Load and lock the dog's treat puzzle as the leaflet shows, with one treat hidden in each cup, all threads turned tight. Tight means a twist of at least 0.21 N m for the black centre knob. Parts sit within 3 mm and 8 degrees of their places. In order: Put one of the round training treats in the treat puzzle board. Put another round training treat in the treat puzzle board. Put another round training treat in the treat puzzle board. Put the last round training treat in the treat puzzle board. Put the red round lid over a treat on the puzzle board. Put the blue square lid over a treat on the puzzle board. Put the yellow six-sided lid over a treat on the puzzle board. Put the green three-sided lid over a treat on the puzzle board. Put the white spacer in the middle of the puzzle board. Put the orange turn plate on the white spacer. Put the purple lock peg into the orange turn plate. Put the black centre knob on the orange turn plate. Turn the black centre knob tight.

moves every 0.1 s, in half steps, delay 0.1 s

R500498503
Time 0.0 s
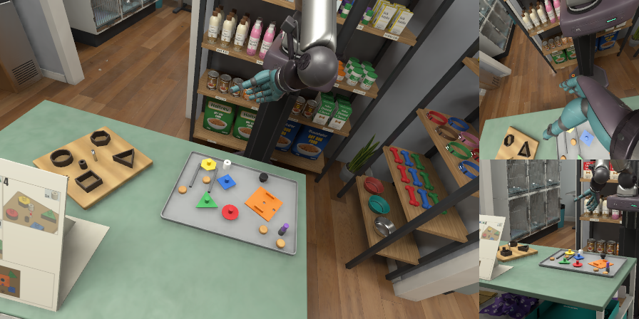C546 R520587399422560516545537581096t515488623i521606624m504606625r487607622l472604602e544497437

B501496499
B504485497
R497500502 B507471495
B510457493
B512448491
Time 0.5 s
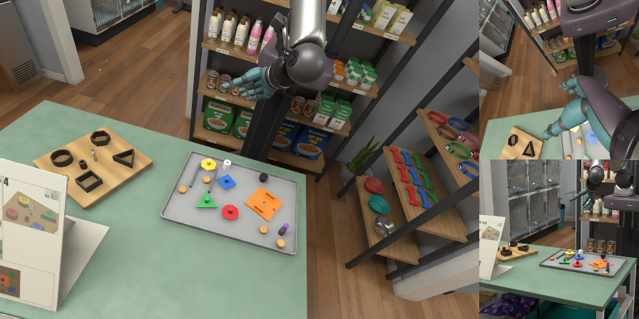C546 R508587400422560517546537581096t515488623i521606624m504606625r487607622l472604602e532497438

B514443491
B514443491
B513446491
B510454492
B508466494
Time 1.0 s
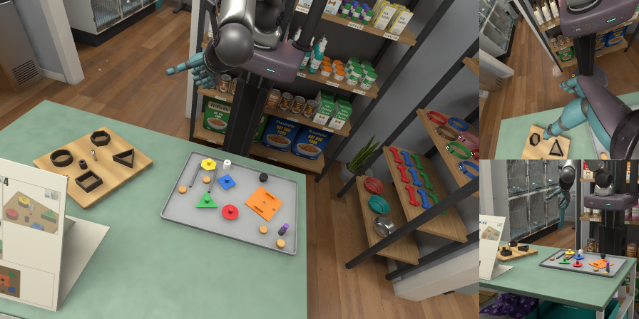C546 R476587405423560519548537579096t515488623i521606624m504606625r487607622l472604602e505497442

B505480496
hold
hold
hold
hold
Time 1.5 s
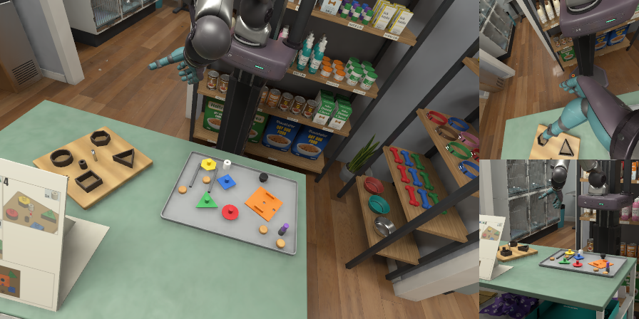C546 R469587407423560520549537579096t515488623i521606624m504606625r487607622l472604602e495497444

hold
hold
hold
hold
hold
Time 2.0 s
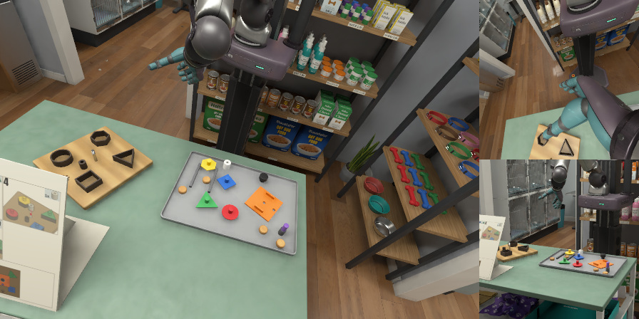C546 R468587407423560520549537579096t515488623i521606624m504606625r487607622l472604602e494497444

Rm500497500
Ri498500500m500480498r500487501l500497502
Ri496500500m501453483r500460494l502476507
Ri495500500m502445459r502440468l506444494
Rm502463455r503451451l507440465
Ri498500500m501487469r503478455l504465454
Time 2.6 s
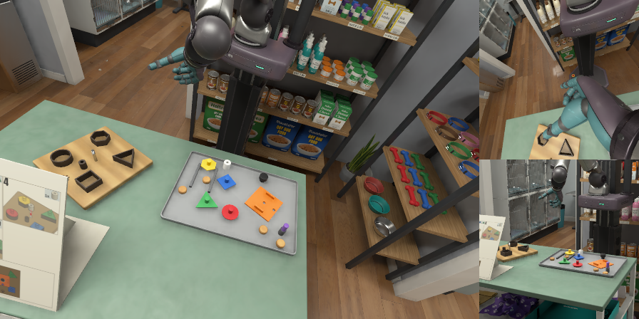C546 R468587407423560520549537579072t515488623i516604624m506546587r489544591l478546594e494497444

Rl501493468
Rl500501487
Rr500500498
R501500502r500500499l501500498
R507506499496502501500l500500498
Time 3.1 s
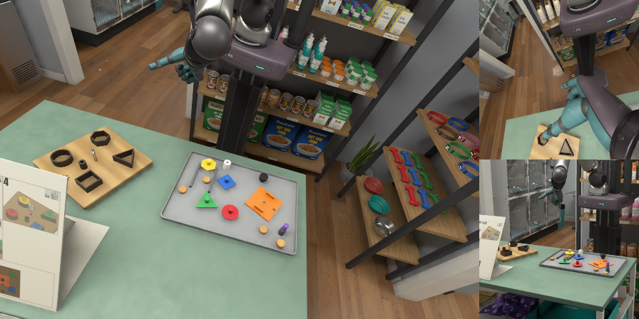C546 R468587407423560520549537579072t515488623i515606624m506544575r490540567l479538561e494497444

R519518495490506500500
R534532491483512501500l500500499e510502490
R550544486476518499500e517502486
R566556481469526499500e522502483
R584566477463534498500e526502482
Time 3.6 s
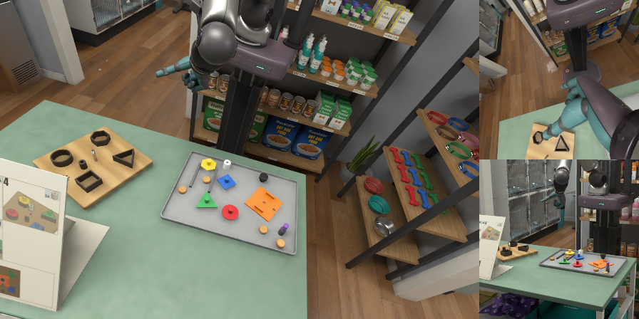C546 R476594404424563519556547569072t515488623i515606624m506544575r490540567l479539560e497497442

R601574474459544496500e530504479
R617580471455554495500e534504478
R632582468452564494500e538504478
R645582465451576493500e543504477
R656578462453588489500e547504476
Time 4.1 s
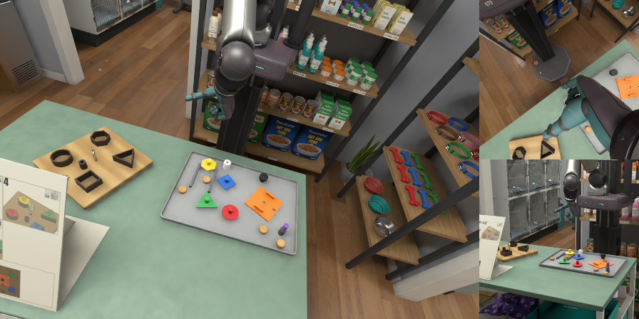C546 R498610398433570525574560530072t515488623i515606624m506544575r490540567l479539559e503498438

R662574457453598486500e551504478
R661566452456608483500e554504478
R656558446460616481500e558504480
R647548441463624478500
R633540436464628477500
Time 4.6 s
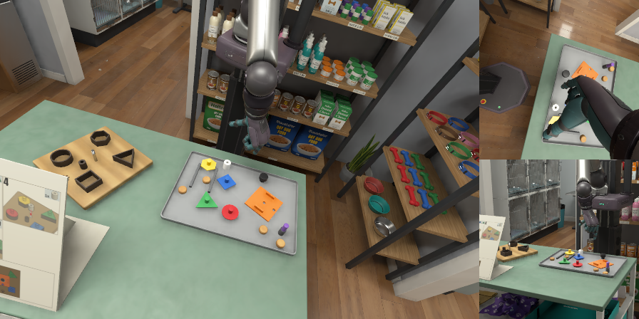C546 R536626387471587540569548446072t515488623i515606624m506544575r490540567l479539559e517499432

R614530431467630475500
R591520428468630472500
R566510428467630470500
R541500432467626470500
R517492438465620472500
